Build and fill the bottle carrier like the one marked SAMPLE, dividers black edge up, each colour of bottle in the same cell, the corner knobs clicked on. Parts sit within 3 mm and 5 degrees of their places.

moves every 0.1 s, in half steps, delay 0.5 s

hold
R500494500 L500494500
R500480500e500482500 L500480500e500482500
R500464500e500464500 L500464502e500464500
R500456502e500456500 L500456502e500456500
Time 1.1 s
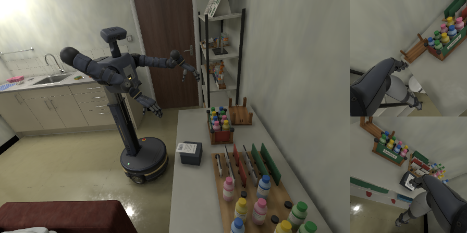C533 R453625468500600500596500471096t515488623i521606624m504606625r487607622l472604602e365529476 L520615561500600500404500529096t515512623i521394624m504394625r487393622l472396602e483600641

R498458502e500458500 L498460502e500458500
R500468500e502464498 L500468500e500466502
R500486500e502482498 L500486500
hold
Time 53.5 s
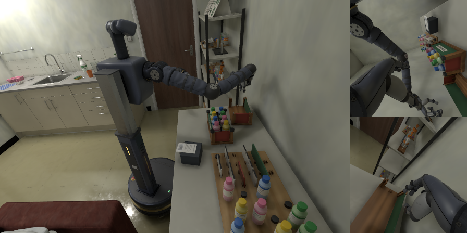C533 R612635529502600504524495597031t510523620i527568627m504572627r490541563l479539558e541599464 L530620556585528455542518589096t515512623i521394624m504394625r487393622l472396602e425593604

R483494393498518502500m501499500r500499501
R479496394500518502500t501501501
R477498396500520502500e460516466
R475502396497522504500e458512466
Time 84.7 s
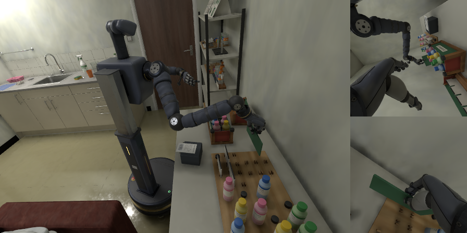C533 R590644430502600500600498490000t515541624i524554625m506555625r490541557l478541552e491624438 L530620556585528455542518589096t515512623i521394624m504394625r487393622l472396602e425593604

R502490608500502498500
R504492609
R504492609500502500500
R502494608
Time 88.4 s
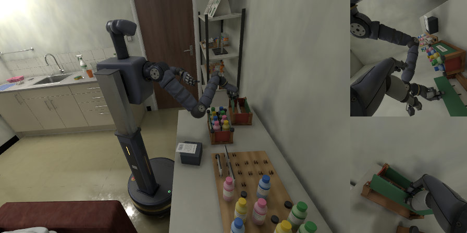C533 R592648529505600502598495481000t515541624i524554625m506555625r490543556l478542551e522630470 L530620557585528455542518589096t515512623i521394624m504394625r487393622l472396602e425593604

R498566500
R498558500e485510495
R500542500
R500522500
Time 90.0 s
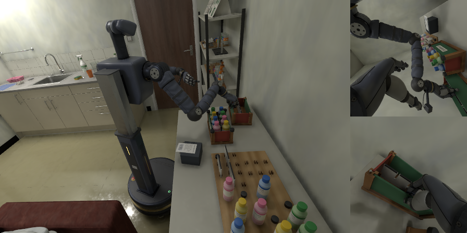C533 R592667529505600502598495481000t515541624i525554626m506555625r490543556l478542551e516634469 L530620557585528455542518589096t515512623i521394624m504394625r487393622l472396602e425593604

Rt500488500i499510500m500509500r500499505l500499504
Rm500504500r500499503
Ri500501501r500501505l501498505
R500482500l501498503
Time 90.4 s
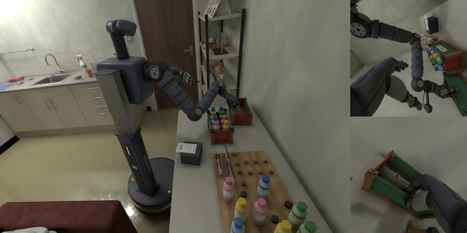C533 R592667529505600502598495481004t515538624i524557626m506558625r490543556l478542551e516634469 L530620557585528455542518589096t515512623i521394624m504394625r487393622l472396602e425593604

R500452500l501499503
R498426487r500500502
R494412468500498500500l500500502
R489410447t500501500r500499501l500500501
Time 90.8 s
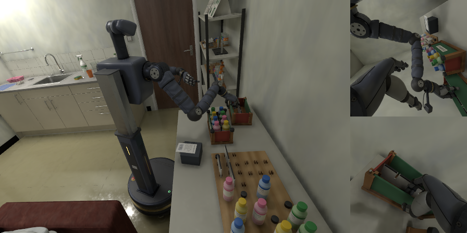C533 R592667529505600502598495481028t515525624i523569625m506568625r490541561l478541555e516634469 L530620557585528455542518589096t515512623i521394624m504394625r487393622l472396602e425593604

R487418428500498502500r500499501
R485430416
R482438409498498502500e477484449
R479448405498496502500e467488449
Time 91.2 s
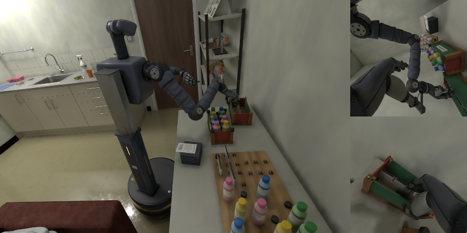C533 R592655527505600502598495481029t515525624i523569626m506568625r490541565l479539559e519631467 L530620557585528455542518589096t515512623i521394624m504394625r487393622l472396602e425593604

R477458402e459498456
R474466400500498502500e452502461
R472472397500498502500
R471480395498498502500
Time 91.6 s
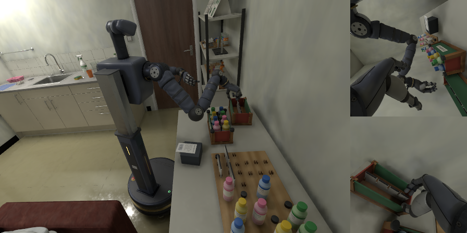C533 R590640513505600502598496482028t515525624i523569626m506568625r490540566l479539560e517628460 L530620556585528455542518589096t515512623i521394624m504394625r487393622l472396602e425593604

R469488395498496502500
R467494394
R464502396500498502500
R462510397498498502500
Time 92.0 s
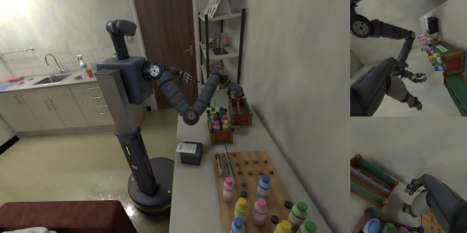C533 R584629489504600502599497485028t515525624i523569626m506568625r490540566l479539560e505627448 L530620557585528455542518589096t515512623i521394624m504394625r487393622l472396602e425593604

R460516397498498502500
R460522399500496502500
R459528403500496502500
R458538407
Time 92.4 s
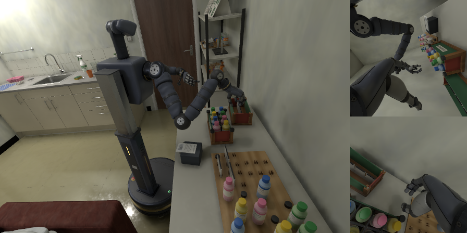C533 R578627468503600501599497487028t515525624i523569626m506568625r490540566l479539560e495629443 L530620557585528455542518589096t515512623i521394624m504394625r487393622l472396602e425593604

R458546409498498502500
R459554413
R460562419500498502500
R463572428
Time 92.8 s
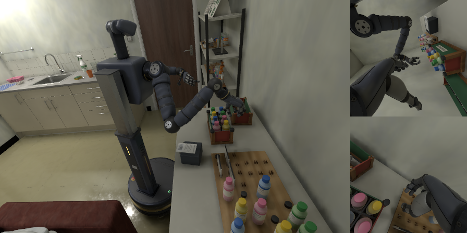C533 R568631443501600501599499490028t515525624i523569626m506568625r490540566l479539560e478629439 L530620557585528455542518589096t515512623i521394624m504394625r487393622l472396602e425593604

R467582437498498500500
R476582455
R486572477
R494550491
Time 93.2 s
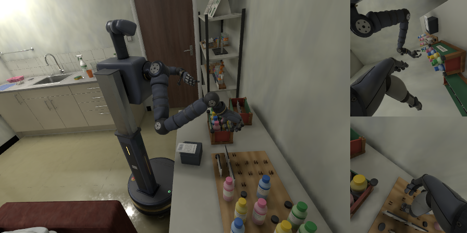C533 R559642423500600501600500492028t515525624i523569626m506568625r490540566l479539560e466630440 L530620557585528455542518589096t515512623i521394624m504394625r487393622l472396602e425593604

R498522498
hold
hold
R498514498t500503500i500494499m500497500
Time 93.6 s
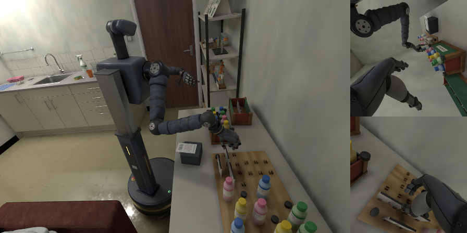C533 R553659411500600500600500493028t515525624i523569626m506568625r490540566l479539560e460632443 L530620556585528455542518589096t515512623i521394624m504394625r487393622l472396602e425593604

R496528497t500504500m500496500
R496532497i500494500
R498526500t500503500i500496500m500496500
R500514500t500503500i500496500m500496500
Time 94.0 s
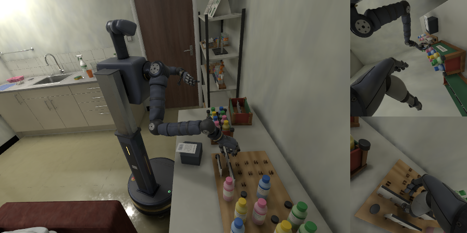C533 R553664410500600500600500493028t515525624i523569626m506568625r490540566l479539560e460633444 L530620557585528455542518589096t515512623i521394624m504394625r487393622l472396602e425593604

R500504500i500495500m500496500
Rt500503500i500495500m500496500
Rt500503500i500495500m500496500
Rt500503500i500495500m500496500
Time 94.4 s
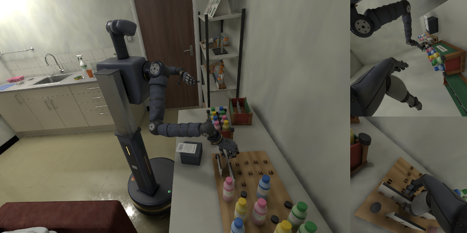C533 R552669410500600500600500493019t515529624i524563625m506564625r490540566l479539560e459634446 L530620557585528455542518589096t515512623i521394624m504394625r487393622l472396602e425593604

Rt500504500i500495500m500496500
Ri500495500m500496500
Rt500504500m500496500
Rt500499500i500499499m500496500
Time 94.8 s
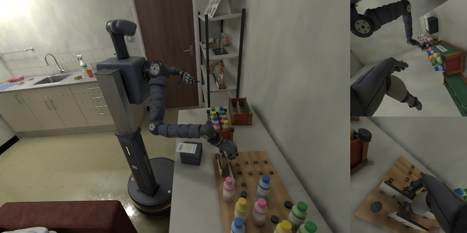C533 R552670410500600500600500493012t515532624i524558626m506560625r490540566l479539560e459634446 L530620557585528455542518589096t515512623i521394624m504394625r487393622l472396602e425593604

Rt501510497i498493497m500497498
R500496500t504530486i495484492m499488492r500500498l500500498
R502470500t507547471i493476487m498481486r500500497l501500497
R506438503t508548466i493473484m498479485
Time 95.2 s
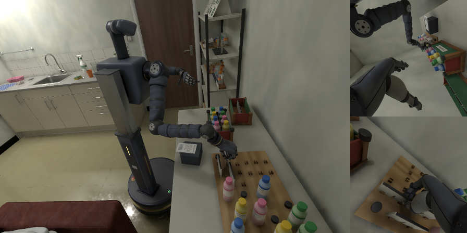C533 R552670410500600500600500493004t515535624i524553626m506555625r490540566l479539560e459634446 L530620557585528455542518589096t515512623i521394624m504394625r487393622l472396602e425593604

R512414510t508547467i493472484m498479486r500500497l501501497
R521402516500498500500t508546468r500500497e526476468
R539406530502496500500l500500498
R554418540502494500500m498478485r500500497l500500498
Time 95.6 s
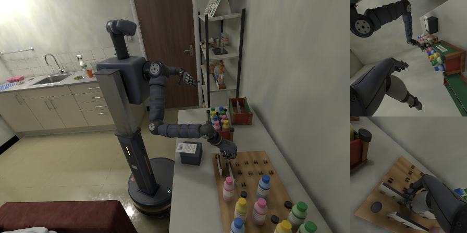C533 R552670410500600500600500493000t515536624i523552625m506552624r490540566l479539559e459634446 L530620557585528455542518589096t515512623i521394624m504394625r487393622l472396602e425593604

R565436553500492502500
R574454563500490500500r500501497l500501498
R576472571500488500500
R576486575500486500500
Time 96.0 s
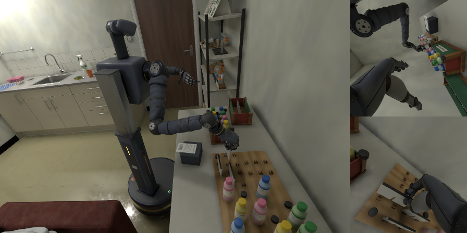C533 R555653412500600499600500493000t515539623i524551626m506552624r490540562l479540555e462630440 L530620556585528455542518589096t515512623i521394624m504394625r487393622l472396602e425593604

R575496579500484498500r499501498l500501498
R572502583502482498500
R567504586502480498500
R563502587500476498500r500502499
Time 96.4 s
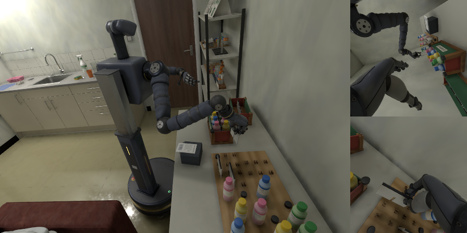C533 R569638423500600500600500499000t515539623i524551626m506552624r491540559l479540553e475625435 L530620556585528455542518589096t515512623i521394624m504394625r487393622l472396602e425593604

R560502591500474498500
R556504592500472498500
R552504595500470498500
R547502598500468498500
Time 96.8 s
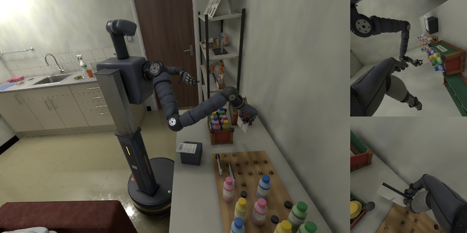C533 R585637440500600500599500511000t515539623i524551626m506552624r490542556l478541551e490623436 L530620557585528455542518589096t515512623i521394624m504394625r487393622l472396602e425593604

R543502599502466498500
R538504601502466498500
R532504600502464498500
R528502599500462498500
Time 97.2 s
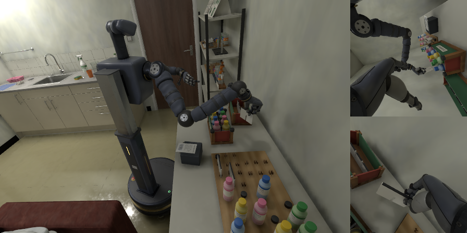C533 R599638460500600501595499531000t515539623i524551626m506552624r490543556l478542551e504621441 L530620557585528455542518589096t515512623i521394624m504394625r487393622l472396602e425593604

R523502596500462498500
R519504595502462498500
R515504592502462498500
R511504592502462498500
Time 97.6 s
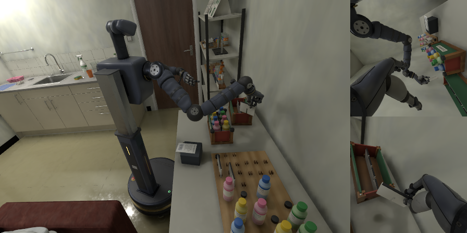C533 R609639482501600501584499554000t515539623i524551626m506552624r490543556l478542551e517617447 L530620557585528455542518589096t515512623i521394624m504394625r487393622l472396602e425593604

R510504589502462498500
R506506589502462498500
R502508586502464498500
R501510582502464498500
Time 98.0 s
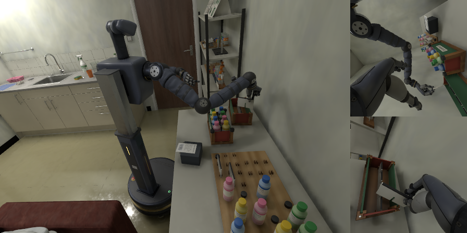C533 R615640507501600502562498578000t515539623i524551626m506552624r490543556l478542551e532610457 L530620557585528455542518589096t515512623i521394624m504394625r487393622l472396602e425593604

R500514567502470498500
R499516551502478500500
R497510528502488500500
hold
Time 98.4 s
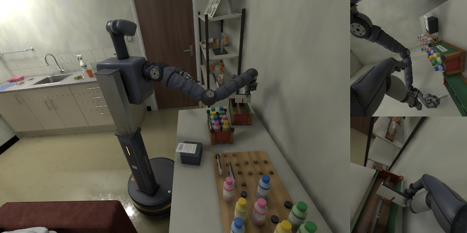C533 R616642526501600502538497593000t515539623i524551626m506552624r490543556l478542551e541605468 L530620557585528455542518589096t515512623i521394624m504394625r487393622l472396602e425593604

R498500500
hold
hold
R498504500506504503500
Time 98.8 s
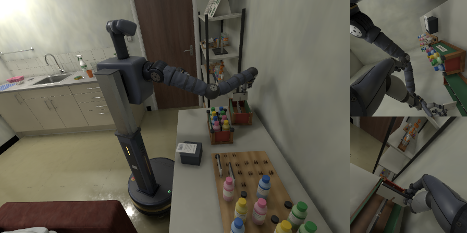C533 R617644538501600503519497598000t515539623i524551626m506552624r490543556l478542551e545604478 L530620557585528455542518589096t515512623i521394624m504394625r487393622l472396602e425593604

R498510500511506508500
R498512498509504506500i491472483
R500510498
R498514500
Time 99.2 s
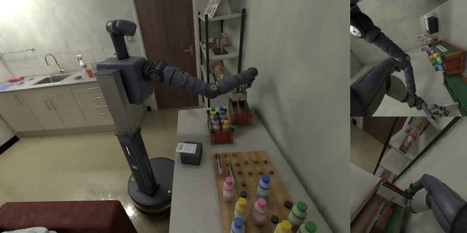C533 R616645539501600504518496598000t515539623i524551626m506552624r490543556l478542551e545604479 L530620556585528455542518589096t515512623i521394624m504394625r487393622l472396602e425593604

R498516502
R498512500
R500504500
hold
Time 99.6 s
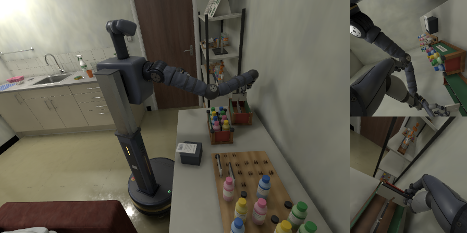C533 R616647539497599510521491597000t515539623i524551626m506552624r490543556l478542551e544606479 L530620556585528455542518589096t515512623i521394624m504394625r487393622l472396602e425593604

hold
R498510500500502500500
R498522500
R500528500
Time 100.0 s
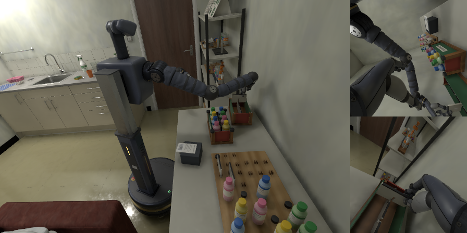C533 R616650540498600510521491597000t515539623i524551626m506552624r490543556l478542551e543607480 L530620557585528455542518589096t515512623i521394624m504394625r487393622l472396602e425593604

R500526500
R500526500
R500526500
R500522500
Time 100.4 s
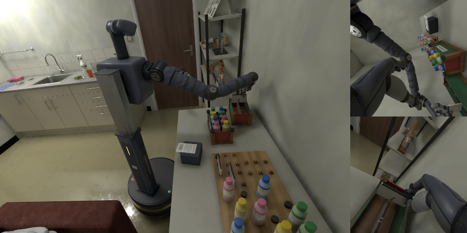C533 R616650540498600510521491597000t515539623i524551626m506552624r490543556l478542551e543607479 L530620557585528455542518589096t515512623i521394624m504394625r487393622l472396602e425593604

R498520500
R498512500
hold
hold
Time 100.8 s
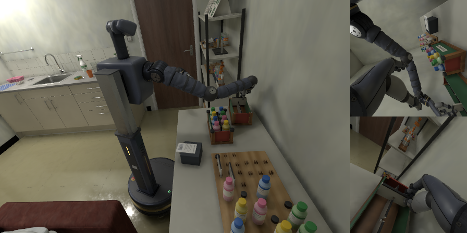C533 R616657539497599510522491597000t515539623i524551626m506552624r490543556l478542551e543609481 L530620557585528455542518589096t515512623i521394624m504394625r487393622l472396602e425593604

R500514502t508545469i491471482
R502530502498500502500
R502534500
R500526500
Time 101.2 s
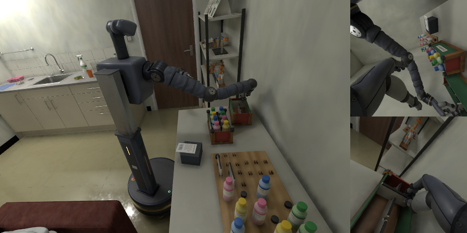C533 R616661539498600510522491597000t515539623i524551626m506552624r490543556l478542551e542611482 L530620557585528455542518589096t515512623i521394624m504394625r487393622l472396602e425593604

R498514500
hold
hold
R500500500
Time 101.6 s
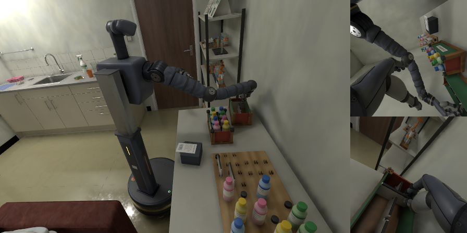C533 R616665540497600509522492597000t515539623i524551626m506552624r490543556l478542551e542611486 L530620556585528455542518589096t515512623i521394624m504394625r487393622l472396602e425593604

hold
Rt505537480i493477488m499483490
Rt501514495i498492497m500494497
Rt500499500i500501500m500501500
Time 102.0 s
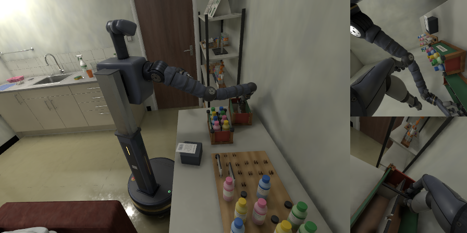C533 R616668540497600509522492597000t515539623i524551626m506552624r490543556l478542551e542612486 L530620557585528455542518589096t515512623i521394624m504394625r487393622l472396602e425593604

Rt500498500i500502500m500502500
Rt500497500i500503500m500503500
Rt500497500i500504500m500504500
Rt500488500i499516499m500512500r500498504l500499504
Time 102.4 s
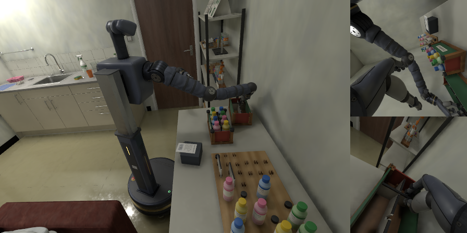C533 R616668540497600509522492597000t515539623i524551626m506552624r490543556l478542551e542612486 L530620557585528455542518589096t515512623i521394624m504394625r487393622l472396602e425593604

Rt500490500i499514499m500512500l500499503
Rt500493501m500510501r500498507l501498506
Rl500500503
R498494500r500500503l500500503
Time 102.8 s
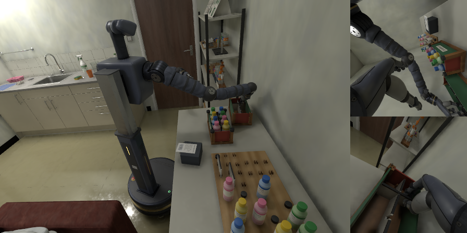C533 R616668540497600509522492597004t515535624i524554626m506555625r490543556l478542551e542612486 L530620557585528455542518589096t515512623i521394624m504394625r487393622l472396602e425593604

R498470500r500500502l500500502
R499444494500502500500r500500502
R491426472
R483418450500504500500r500500502l500500501
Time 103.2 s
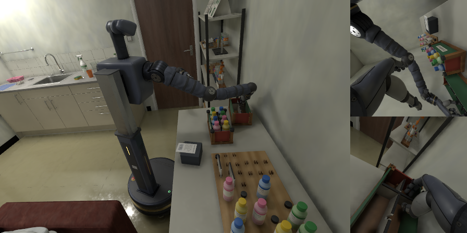C533 R616668540497600509522492597027t515525624i523568625m506567625r490541561l478540555e542612486 L530620557585528455542518589096t515512623i521394624m504394625r487393622l472396602e425593604

R476422431500506500500
R470434423502506500500r500499501
R466446418500506502500
R465454412500508502500l501499501
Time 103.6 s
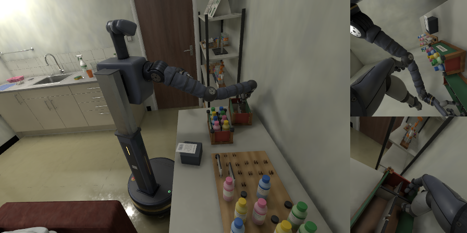C533 R616660538497600509523492597028t515525625i523569625m506568625r490541564l478540558e542610479 L530620557585528455542518589096t515512623i521394624m504394625r487393622l472396602e425593604

R464460408500510502500
R461466405498514502500
R459472403498516502500
R457480401498516502500e445518455
